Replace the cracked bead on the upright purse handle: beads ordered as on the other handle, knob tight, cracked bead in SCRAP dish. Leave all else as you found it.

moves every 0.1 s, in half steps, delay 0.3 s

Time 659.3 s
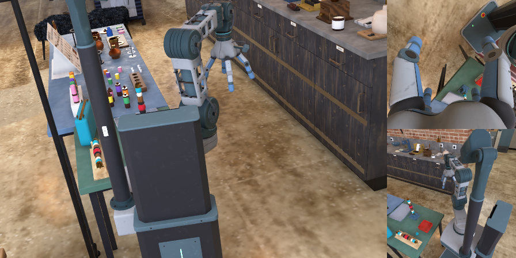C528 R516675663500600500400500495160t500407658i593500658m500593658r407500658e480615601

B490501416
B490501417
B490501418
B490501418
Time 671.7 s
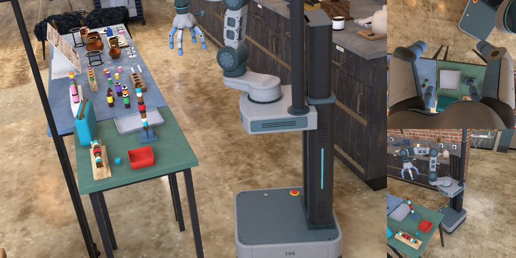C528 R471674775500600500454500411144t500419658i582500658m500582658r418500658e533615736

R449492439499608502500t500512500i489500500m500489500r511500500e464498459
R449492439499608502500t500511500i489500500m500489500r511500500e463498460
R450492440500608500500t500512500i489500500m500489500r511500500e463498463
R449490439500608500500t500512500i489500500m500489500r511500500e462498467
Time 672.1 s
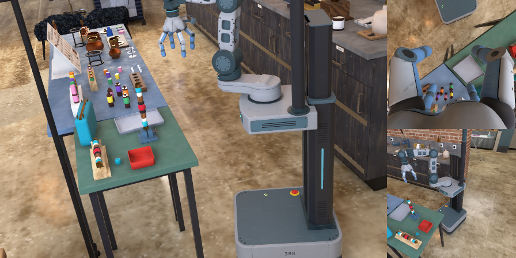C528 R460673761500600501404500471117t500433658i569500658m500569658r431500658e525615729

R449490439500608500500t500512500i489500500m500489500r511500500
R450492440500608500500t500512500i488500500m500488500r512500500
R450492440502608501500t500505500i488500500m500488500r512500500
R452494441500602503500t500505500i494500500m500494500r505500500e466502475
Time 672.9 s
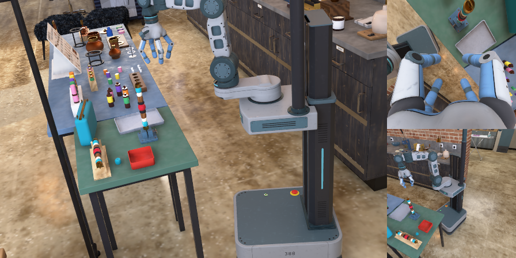C528 R439671736500600500472500596071t500456658i546500658m500546658r454500658e507615716

R449496442502604501500e458510472
R449500439502606501500
R449502439502606501500
R456504447502588501500
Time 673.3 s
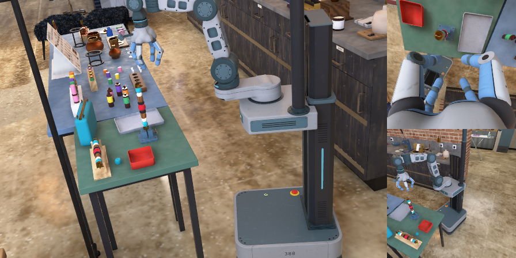C528 R428670722501600500552500585066t500458658i543500658m500543658r457500658e498616711

R466508460502556501500
R479506475500528503500
R490504487
hold
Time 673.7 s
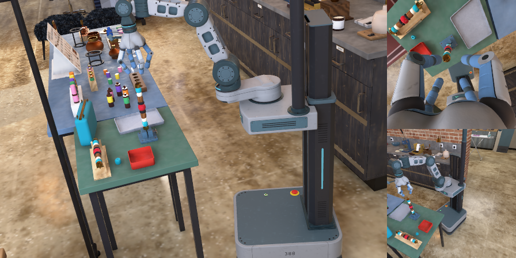C528 R418671711501600500592499539066t500458658i543500658m500543658r458500658e489619706

hold
hold
R500526503t500512500i487500500m500487500r513500500
R500552503e503504477
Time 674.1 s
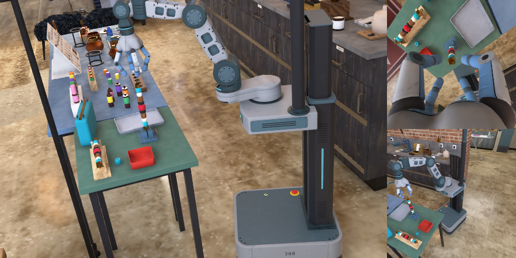C528 R417672710500600500594500535066t500458658i543500658m500543658r458500658e488620705

R500564500t500506500i494500500m500494500r505500500e502506466
R501562496t500510497i485500495m500485495r515500495e501504476
R502552501500500500500t500502499i498500499m500498499r502500499e502502488
R502536504t500510497i485500495m500485495r515500495
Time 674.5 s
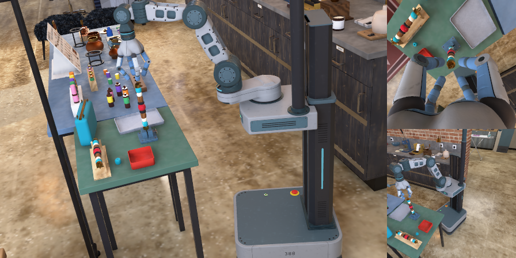C528 R417679710500600500594500535046t500468658i533500658m500533658r468500658e489620703

R500518500t500514494i479500490m500479490r521500490
Rt500514494i478500490m500478490r522500490
Rt500493503i510500504m500510504r490500504
Rt500489505i513500505m500513505r488500505
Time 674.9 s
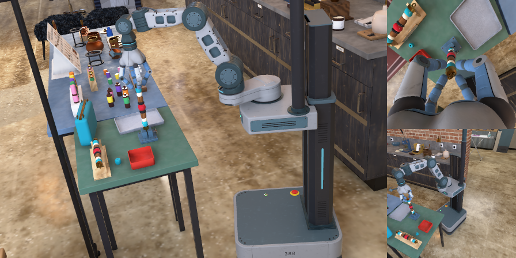C528 R417689710500600500594500535030t500475655i524500655m500524655r477500655e488621700

Rt500488505i514500505m500514505r486500505
Rt500504499i494500498m500493498r507500498
Rt500516493i476500490m500476490r524500489
Rt500512500i489500500m500489500r512500500
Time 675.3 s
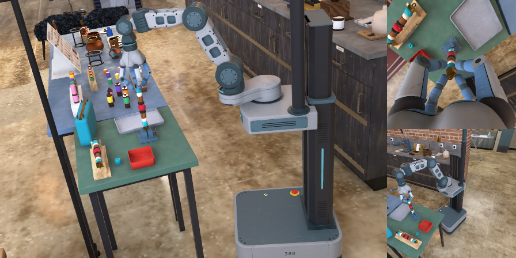C528 R417689710500600500594500535040t500470658i530500657m500529657r470500658e489621700

Rt500502501i500500501m500500501r500500501
R500500500t500503499i493500497m500492496r510500496
Rt500511492i480500487m500479487r522500486
Rt500515490i475500484m500475483r526500483
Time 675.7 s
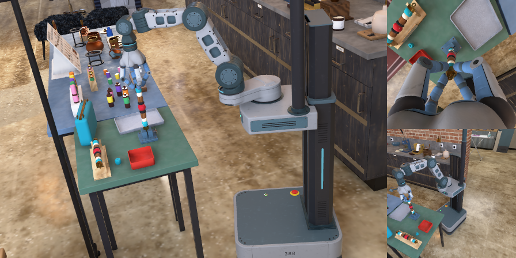C528 R417689710500600500594500535022t500479656i520500656m500520656r479500657e489621700

Rt500513492i477500485m500477485
Ri478500486m500477486r524500485
hold
hold
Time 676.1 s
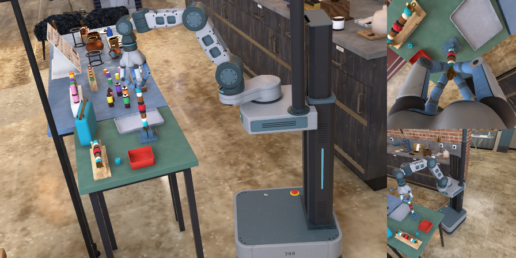C528 R417689710500600500594500535019t500481654i519500655m500519655r481500655e489621700

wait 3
R499496502
hold
hold
R499498502500454500500
R497496500500408500500
R499496502500388500500
R499496502499386502500
R500496500499384502500
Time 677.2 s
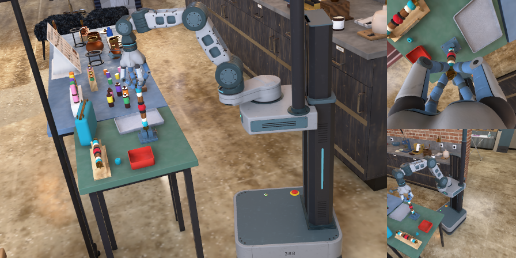C528 R417689710501600500584500555019t500481654i519500654m500519654r481500655e488621701

R500496500499384502500
R500496500500386500500
R499496502500386500500
R499496502500386500500
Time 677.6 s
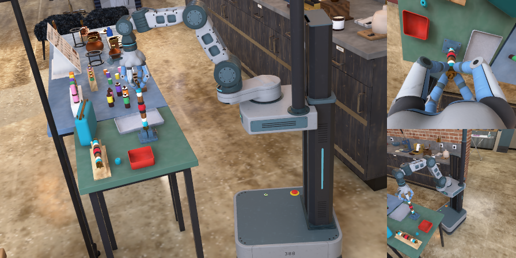C528 R417689710500600500515500599019t500480654i519500654m500519654r481500655e489620703

R499496502500386500500
R499496502500386500500
R499496502500388500500
R499496502498388499500
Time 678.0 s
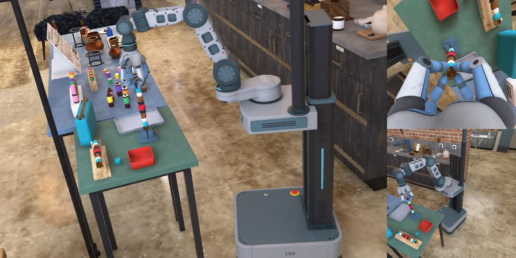C528 R417689710500600500437500577019t500480654i519500654m500519654r481500655e489619706

R499496502498386499500
R499496502500386500500
R499496502499386502500
R499496502500386500500
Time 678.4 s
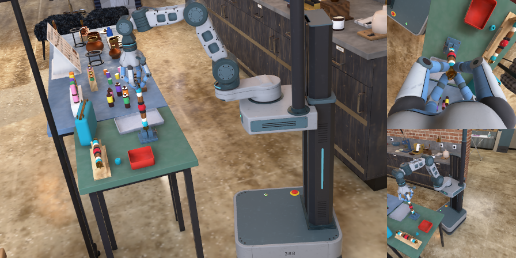C528 R417689710500600500400500505019t500480654i519500654m500519654r481500655e489619709

R499496502500388500500
R499496502500388500500
R499496502500386500500
R499496502500386500500t500512494i477501486m500478487r524501485
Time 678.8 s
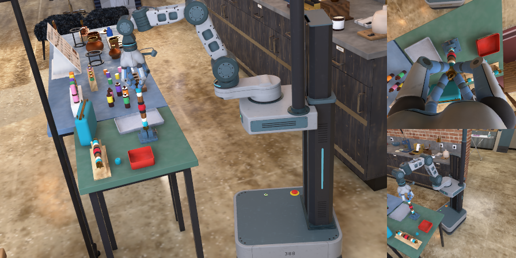C528 R417689710500600500429500429019t500480654i519500654m500519654r481500655e489619713

R499496502500386500500
R499496502500386500500
R499496502500388500500
R499496502500388500500
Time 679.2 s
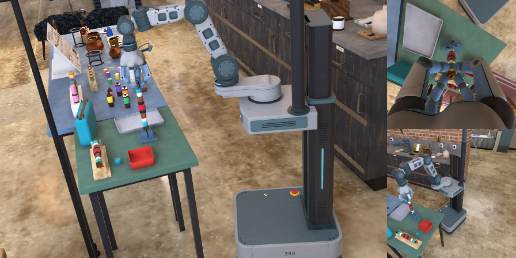C528 R417689710500600500505500400019t500480654i519500654m500519654r481500655e489619716

R499496502500386500500
R499496502499386502500
R499496502499394502500
R499496502500434500500
